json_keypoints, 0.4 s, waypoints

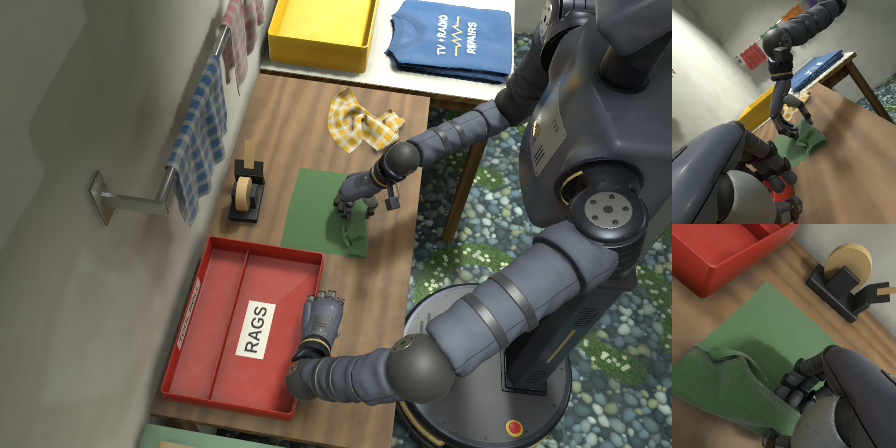R 422 -111 803, -10 0 -99, 99 2 -10, 31, tips 15 25 124, 21 71 125, 4 71 125, -13 68 121, -28 70 109. L 450 190 870, -5 -49 -87, 9 86 -50, 11, tips 15 -34 124, 21 -60 125, 4 -60 125, -12 -60 121, -28 -63 110. Base. Camera 427 765 2099, 3 -54 -84, -99 -10 3
{"right": {"points": [434.4, -110.7, 922.2, 396.8, -111.0, 805.4, 447.5, -110.1, 800.2], "thumb": [15.3, 25.4, 124.0], "index": [20.6, 71.4, 125.4], "middle": [3.7, 71.4, 124.6], "ring": [-13.0, 67.5, 121.2], "little": [-27.9, 69.7, 109.2]}, "left": {"points": [455.6, 249.8, 974.5, 451.2, 203.8, 862.7, 448.4, 177.2, 878.0], "thumb": [15.1, -34.1, 124.3], "index": [20.8, -59.9, 125.4], "middle": [4.2, -59.8, 125.2], "ring": [-12.4, -60.4, 121.5], "little": [-27.7, -62.9, 109.6]}, "base": [0.0, 0.0, 0.000]}

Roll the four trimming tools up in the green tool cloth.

{"right": {"points": [453.5, -109.9, 924.2, 399.5, -110.7, 815.1, 438.0, -110.0, 803.5], "thumb": [15.3, 31.4, 123.1], "index": [20.6, 66.4, 124.4], "middle": [3.7, 68.9, 124.6], "ring": [-13.0, 65.3, 121.2], "little": [-27.9, 67.2, 109.2]}, "left": {"points": [455.5, 249.9, 974.6, 451.2, 203.9, 862.8, 448.4, 177.2, 878.1], "thumb": [15.5, -34.3, 124.7], "index": [20.8, -59.3, 125.8], "middle": [4.2, -59.4, 125.0], "ring": [-12.4, -60.0, 121.5], "little": [-27.6, -62.9, 109.6]}}
